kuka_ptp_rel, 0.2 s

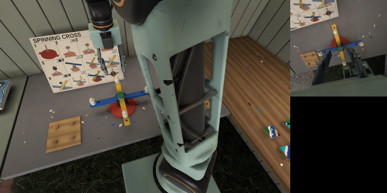R joints -43 14 -32 103 8 66 9, 453 118 246, 0 0 -100, 1 -100 0, 60. Torso joints 371. Base. Camera -9 115 648, 57 -16 -81, -28 -96 0

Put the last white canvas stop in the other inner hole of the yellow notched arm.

END
